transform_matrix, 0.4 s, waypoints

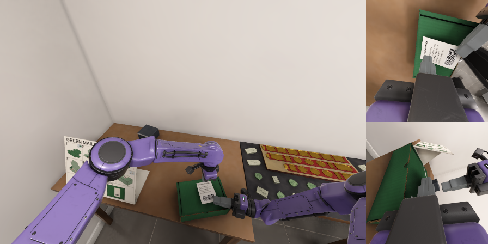R 372 -168 111, 29 96 -8, 19 2 98, 0. L 455 -129 149, 3 1 -100, -100 -9 -3, 0. Base. Camera 136 -5 766, 78 -4 -63, -5 -100 0
right matrix: -0.939 0.189 0.286 0.372 0.295 0.021 0.955 -0.168 0.174 0.982 -0.075 0.111; gripper: 0.000
left matrix: 0.089 -0.996 0.029 0.455 -0.996 -0.089 0.006 -0.129 -0.003 -0.029 -1.000 0.149; gripper: 0.000
base: 0.000 0.000 0.000

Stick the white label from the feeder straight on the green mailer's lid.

right matrix: -0.889 0.374 0.264 0.373 0.301 0.043 0.953 -0.168 0.345 0.927 -0.150 0.106
left matrix: 0.081 -0.996 0.029 0.454 -0.997 -0.080 0.006 -0.131 -0.004 -0.029 -1.000 0.119
